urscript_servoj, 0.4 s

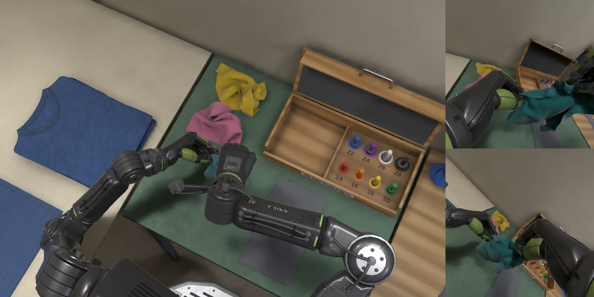R joints 107 18 -88 118 60 -85 87, 436 44 1143, 17 4 -98, 95 26 18, 0, tips 16 47 122, 19 59 126, 5 55 126, -13 49 122, -28 50 109. L joints 11 31 -9 127 49 -60 65, 464 107 1042, 15 -87 -47, -98 -18 1, 0, tips 18 -43 125, 23 -56 127, 5 -45 124, -13 -47 122, -27 -49 109. Torso joints 471. Base. Camera 84 -174 2371, 29 19 -94, 45 -89 -4
servoj([1.8596, 0.3200, -1.5400, 2.0567, 1.0422, -1.4832, 1.5145]) # right
rq_move(255) # right
set_thumb([0.016, 0.047, 0.122]) # right
set_index([0.019, 0.059, 0.126]) # right
set_middle([0.005, 0.055, 0.126]) # right
set_ring([-0.013, 0.049, 0.122]) # right
set_little([-0.028, 0.050, 0.109]) # right
servoj([0.1906, 0.5329, -0.1610, 2.2139, 0.8590, -1.0403, 1.1330]) # left
rq_move(255) # left
set_thumb([0.018, -0.043, 0.125]) # left
set_index([0.023, -0.056, 0.127]) # left
set_middle([0.005, -0.045, 0.124]) # left
set_ring([-0.013, -0.047, 0.122]) # left
set_little([-0.027, -0.049, 0.109]) # left
set_torso([0.471])
set_base([0.000, 0.000, 0.0000])

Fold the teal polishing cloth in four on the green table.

set_thumb([0.020, 0.074, 0.107]) # right
set_index([0.019, 0.036, 0.116]) # right
set_middle([0.005, 0.044, 0.120]) # right
set_little([-0.027, 0.050, 0.109]) # right
servoj([0.2025, 0.6228, -0.1042, 2.2066, 0.9819, -1.0664, 1.0862]) # left
set_thumb([0.020, -0.080, 0.104]) # left
set_index([0.019, -0.031, 0.115]) # left
set_middle([0.005, -0.037, 0.120]) # left
set_ring([-0.013, -0.048, 0.122]) # left
set_little([-0.028, -0.050, 0.109]) # left
